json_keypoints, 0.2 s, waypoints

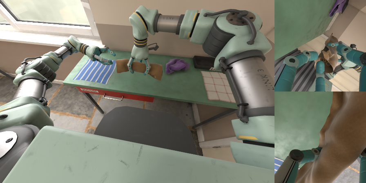R 515 73 865, 0 1 -100, -100 -1 0, 48, tips 0 0 142, 36 32 146, -36 30 146. L 552 267 865, -10 -95 -31, 85 -24 47, 33, tips 0 45 147, 12 -7 147, -12 -7 147. Base. Head 10 56. Camera 97 15 1247, 55 9 -83, 17 -99 0
{"right": {"points": [515.0, 72.4, 984.6, 548.7, 73.6, 864.6, 481.0, 72.7, 864.7], "thumb": [0.0, 0.5, 142.4], "index": [35.7, 31.8, 146.2], "middle": [-36.1, 30.4, 146.3]}, "left": {"points": [563.3, 380.8, 902.7, 574.1, 261.1, 877.6, 529.4, 273.8, 852.9], "thumb": [0.0, 45.2, 146.8], "index": [11.8, -6.9, 146.8], "middle": [-12.2, -7.0, 146.5]}, "base": [0.0, 0.0, 0.000], "head": [0.173, 0.976]}

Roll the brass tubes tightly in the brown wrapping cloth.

{"right": {"points": [515.5, 72.6, 985.4, 550.5, 73.7, 865.3, 479.7, 72.8, 865.5], "thumb": [0.0, 17.5, 130.7], "index": [35.8, 20.2, 146.2], "middle": [-35.8, 20.3, 146.3]}, "left": {"points": [564.2, 376.1, 894.6, 570.6, 254.5, 878.2, 531.6, 268.3, 845.5], "thumb": [0.0, 44.6, 146.7], "index": [11.5, -6.8, 146.7], "middle": [-11.9, -7.2, 146.8]}, "base": [0.2, 0.0, 0.000]}
